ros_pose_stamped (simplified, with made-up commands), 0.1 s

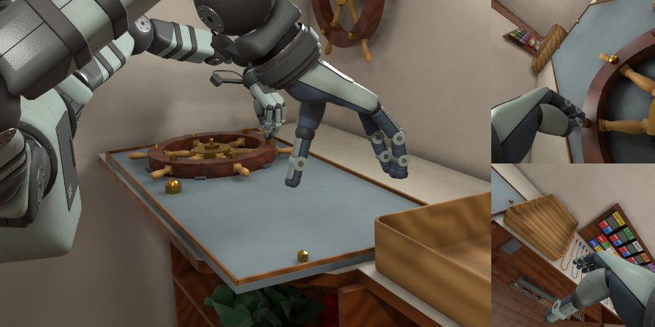R 437 -412 241, 0 1 -100, 100 7 0, 81, tips 13 -10 103, 18 89 104, 3 90 105, -11 90 102. L 506 474 73, 1 2 -100, -42 91 1, 0, tips 12 -33 104, 20 -40 105, 5 -40 104, -8 -34 52. Base. Camera 267 -1052 438, 11 96 -27, 99 -14 -7
right_pose: {position: {x: 0.4374, y: -0.4124, z: 0.2407}, orientation: {x: -0.683, y: -0.730, z: -0.005, w: 0.001}}
right_gripper: {position: 0.0806}
right_thumb: {thumb_x: 0.0125, thumb_y: -0.0104, thumb_z: 0.1033}
right_index: {index_x: 0.0177, index_y: 0.0890, index_z: 0.1043}
right_middle: {middle_x: 0.0033, middle_y: 0.0896, middle_z: 0.1053}
right_ring: {ring_x: -0.0105, ring_y: 0.0899, ring_z: 0.1022}
left_pose: {position: {x: 0.5061, y: 0.4741, z: 0.0729}, orientation: {x: -0.215, y: 0.977, z: 0.009, w: 0.008}}
left_gripper: {position: 0.0000}
left_thumb: {thumb_x: 0.0121, thumb_y: -0.0329, thumb_z: 0.1040}
left_index: {index_x: 0.0197, index_y: -0.0398, index_z: 0.1048}
left_middle: {middle_x: 0.0050, middle_y: -0.0403, middle_z: 0.1044}
left_ring: {ring_x: -0.0083, ring_y: -0.0341, ring_z: 0.0519}
base: {forward: 0.0000, left: 0.0000, turn_left: 0.000}

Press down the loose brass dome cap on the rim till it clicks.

right_pose: {position: {x: 0.4403, y: -0.4107, z: 0.2408}, orientation: {x: -0.683, y: -0.730, z: -0.003, w: 0.002}}
left_pose: {position: {x: 0.5068, y: 0.4684, z: 0.0640}, orientation: {x: -0.217, y: 0.976, z: 0.002, w: 0.000}}
left_thumb: {thumb_x: 0.0131, thumb_y: -0.0344, thumb_z: 0.1035}
left_index: {index_x: 0.0198, index_y: -0.0433, index_z: 0.1053}
left_middle: {middle_x: 0.0050, middle_y: -0.0438, middle_z: 0.1044}
left_ring: {ring_x: -0.0083, ring_y: -0.0341, ring_z: 0.0517}
